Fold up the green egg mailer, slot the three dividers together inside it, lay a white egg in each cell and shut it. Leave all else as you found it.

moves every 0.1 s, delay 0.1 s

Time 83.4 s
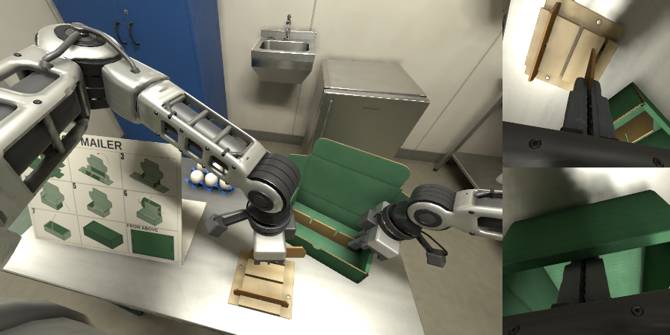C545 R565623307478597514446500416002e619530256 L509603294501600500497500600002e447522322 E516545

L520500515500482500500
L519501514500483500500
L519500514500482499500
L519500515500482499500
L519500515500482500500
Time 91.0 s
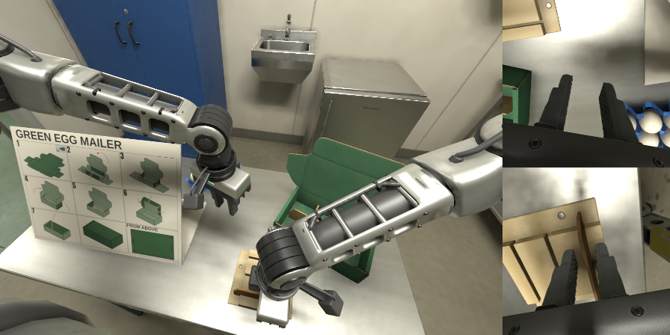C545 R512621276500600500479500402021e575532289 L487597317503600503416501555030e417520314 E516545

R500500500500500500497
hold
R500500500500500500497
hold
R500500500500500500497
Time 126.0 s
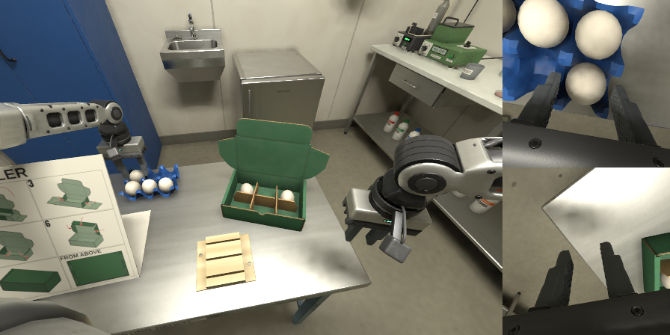C545 R556597298501600504402500520030e615518262 L406620364501600491401500486053e399536303 E516545

L500500500
L500500500500500500497
hold
L500500500500500500497
hold
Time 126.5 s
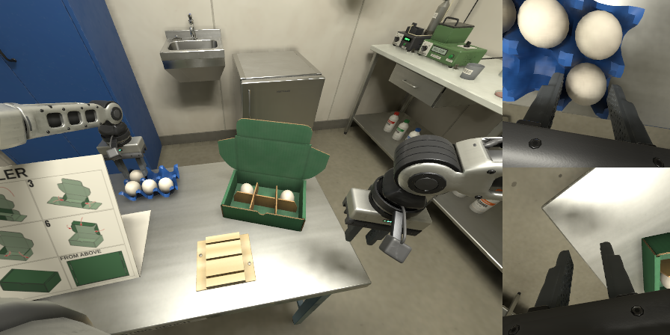C545 R556597298501600504402500520030e615518262 L406620364501600492401499486047e399536303 E516545

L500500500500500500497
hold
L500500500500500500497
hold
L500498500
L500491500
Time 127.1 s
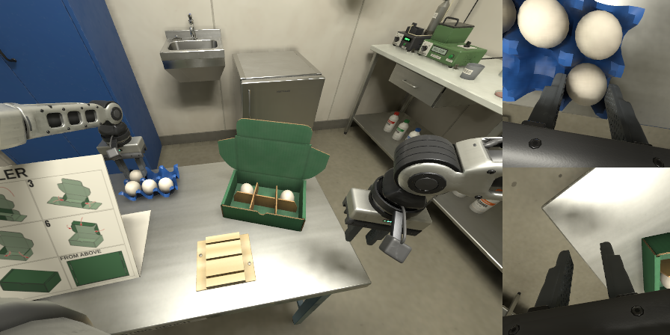C545 R556597298501600504402500520030e615518262 L406620364501600491401499486042e399536303 E516545

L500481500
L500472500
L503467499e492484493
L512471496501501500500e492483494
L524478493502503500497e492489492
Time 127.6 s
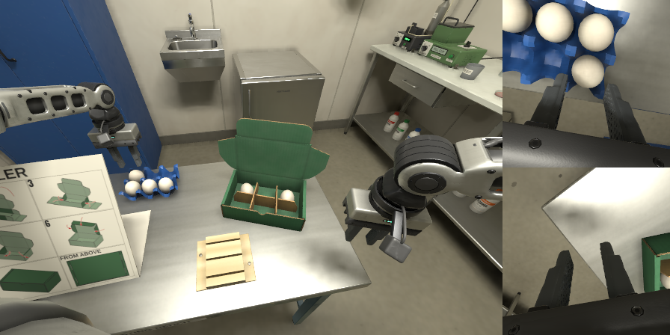C545 R556597298501600504402500520030e615518262 L409605363501600493401500487040e395529300 E516545

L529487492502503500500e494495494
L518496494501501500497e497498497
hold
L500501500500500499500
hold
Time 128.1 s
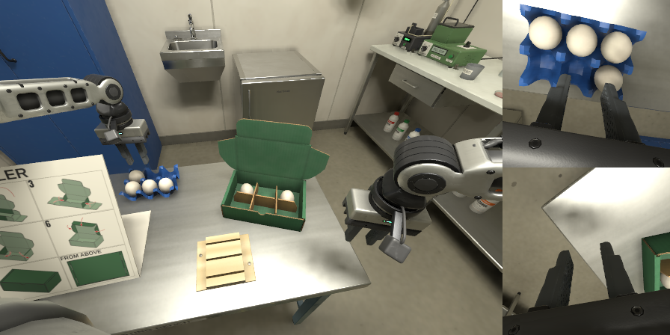C545 R557598298501600504402500520030e615518262 L417603361501600495401500489034e394528298 E516545

L500500500500500500520
L497501501498500500500
L492503503495499500500
L485506507492498499500
L479508510489498499500
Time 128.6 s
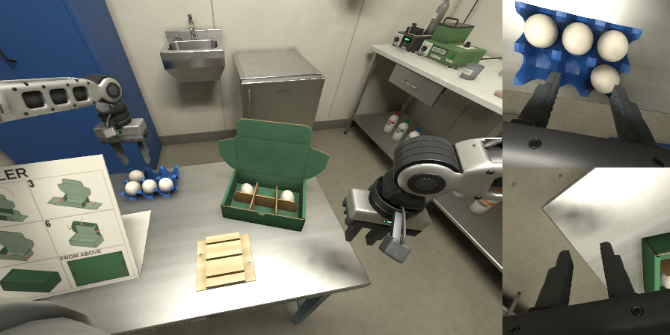C545 R556598298501600504402500520030e615518262 L414603362501599490401500488054e395529300 E516545

L480507509489498499500
L485505507491498499500
L490503504495499499500
hold
hold
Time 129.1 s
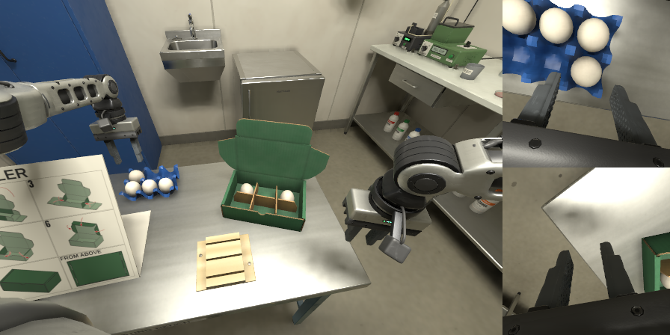C545 R556598298501600504402500520030e615518262 L406606365504597474401501486054e408534310 E516545

hold
L499506500
L499514499
L500521498500500501500
L500525497
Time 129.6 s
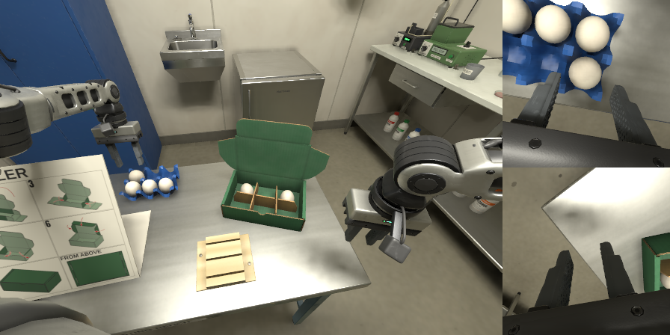C545 R556598298501600504402500520030e615518262 L406610365504597475401500485054e409536310 E516545

L500524498
L500520498
L500512499
L500505500
hold
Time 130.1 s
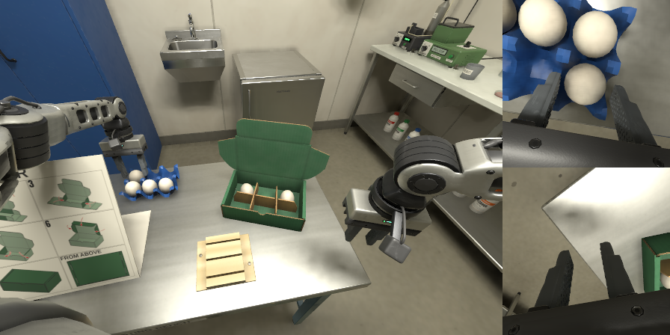C545 R556598298501600504402500520030e615518262 L406621364503597475401500485054e412542311 E516545

hold
L500500500500499500497
hold
L499500500500500500497
hold
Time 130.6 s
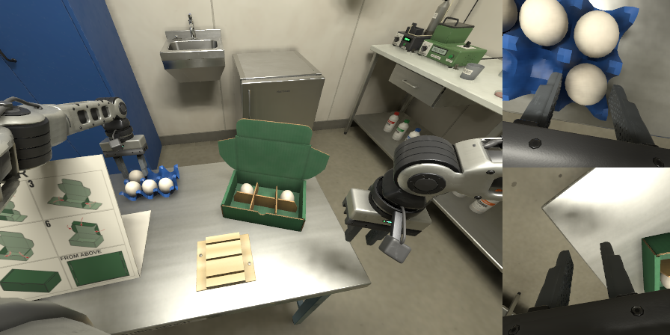C545 R556598298501600504402500520030e615518262 L406621364503597475401500485048e412542311 E516545

L500500500500500500497
hold
L500500500500500500497
hold
L500500500500500500497
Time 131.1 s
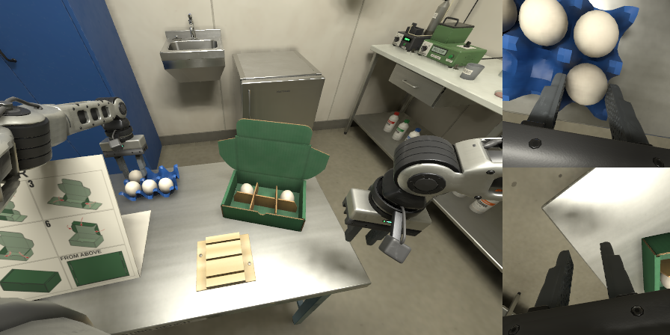C545 R556598298501600504402500520030e615518262 L406621364503597475401500485043e412542311 E516545

hold
L500498500
L500490500
L500481500
L501472499e488480497
L503467499
L512470496501501500500
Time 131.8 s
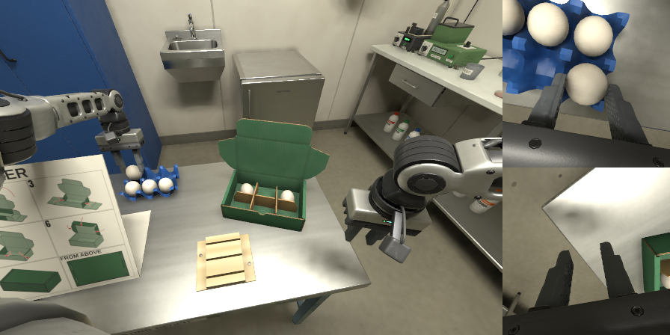C545 R556598298501600504402500520030e615518262 L406611364503597475401499485043e407534309 E516545

L524477493503503500500
L538486489505504500500
L548493486507504499500
L552496485507505499500
Re500499500 L553497485507506499500e497493497
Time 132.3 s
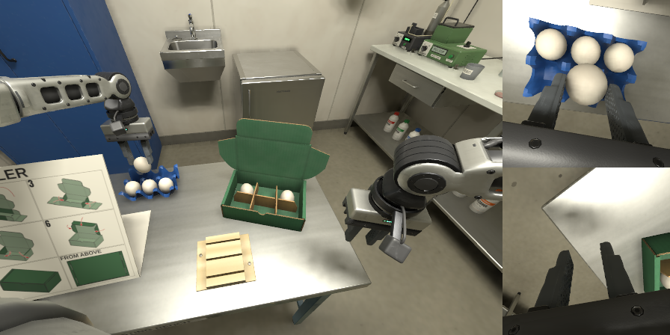C545 R556598298501600504402500520030e615518262 L422602359502598482400500490043e399529303 E516545

L553497484507505499500e502493502
L553497484507505500500
L552498485507505500500
L552499485507505499500
L552500484507505499500e517497513
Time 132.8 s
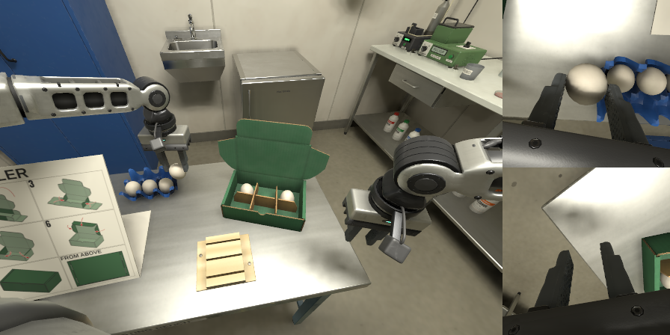C545 R556598298501600504402500520030e614518262 L453601350501600498400501501043e402527306 E516545

L552501485508505499500e522497516
L552501485508505499500e526499517
L553502485507505499500e531499518
L552503485507505500500
L552503485507505500500
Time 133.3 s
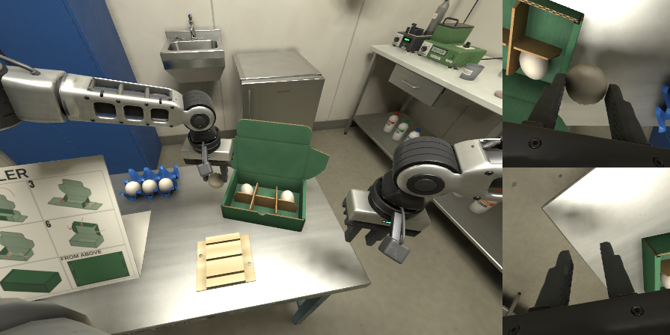C545 R556597298501600504402500520030e615518262 L483601342502599512401501511043e418525315 E516545

L552503484507506499500
L550504485507505499500
L541503488506504499500e538502509
L529501492505503500500e528499505
L515501496e515500503
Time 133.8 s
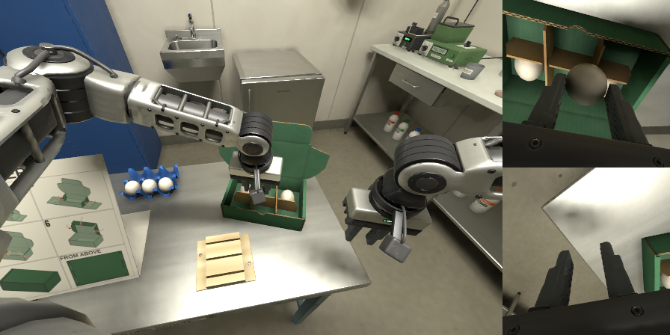C545 R556598298501600504402500520030e614518262 L507604335504597523402500520043e436528321 E516545

Le504500500
hold
hold
hold
hold
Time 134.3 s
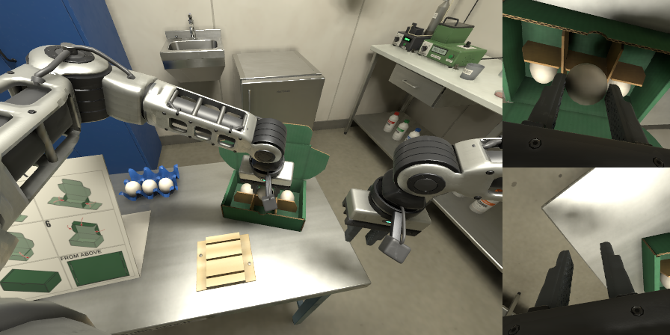C545 R556598298501600504402500519030e614518262 L511604334505597525402499521043e440527321 E516545

L498507499
L498516498
L497521497
L498522497
L499519498
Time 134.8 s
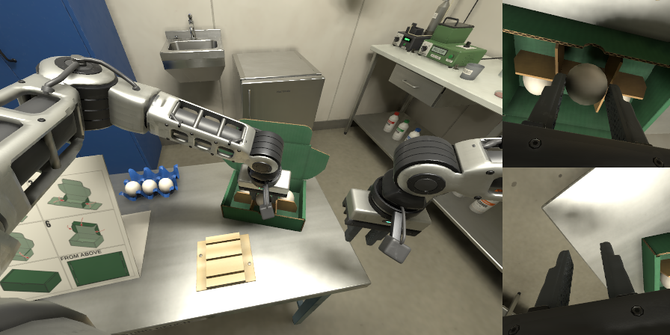C545 R556598298501600504402500520030e614518262 L510612333504597525402499521043e440532321 E516545

L500516499
L500513500
L500512500
L500511500
L500511500e503503500
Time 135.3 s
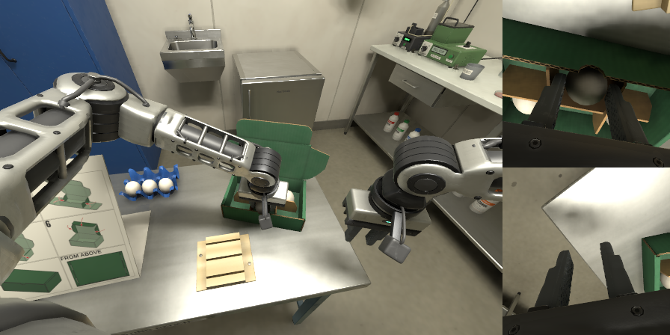C545 R556598298501600504402500520030e614518262 L510619332504597525402499521043e441536321 E516545

hold
L500501500500499500500
L499501500
hold
L499501500500500500504
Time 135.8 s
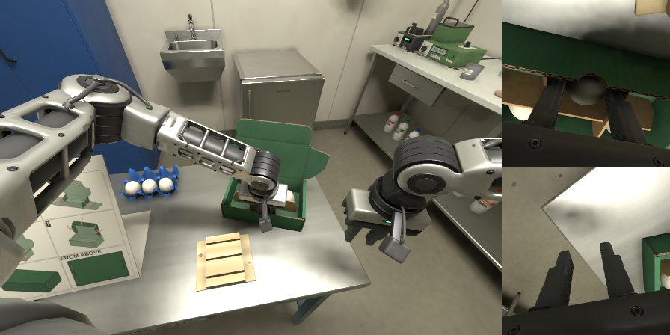C545 R556598298501600504402500520030e614518262 L509621333505597525402499520043e442537321 E516545

hold
L500499500
L501492500
L501483501
L499476501
